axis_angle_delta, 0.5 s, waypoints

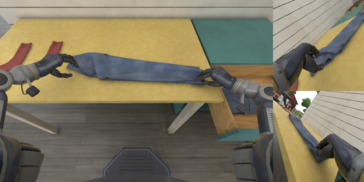R 464 -303 829, 43 48 -77, 52 57 64, 0, tips 16 46 123, 22 54 127, 5 50 126, -12 47 122, -28 49 110. L 481 292 882, 40 -32 -86, -70 51 -51, 33, tips 15 -23 124, 21 -71 125, 4 -71 125, -13 -71 121, -27 -73 109. Base. Head 0 58. Camera 101 0 1313, 53 0 -85, 0 -100 0

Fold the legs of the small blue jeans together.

right position: 0.0 0.0 0.0; gripper: 0.0; thumb: 0.5 3.9 -2.6; index: -0.4 -2.9 -1.5; middle: 0.0 -1.4 -0.8; ring: 0.0 0.1 0.0; little: 0.0 0.0 0.0
left position: 1.2 1.7 -2.7; rotation: -0.37 -0.51 -0.78 13.0; gripper: 3.2; thumb: 0.0 0.1 0.0; index: 0.0 0.0 0.0; middle: 0.0 0.0 0.0; ring: 0.0 0.0 0.0; little: 0.0 0.0 0.0
base: 0.0 0.0 0.0
head: -0.1 0.0
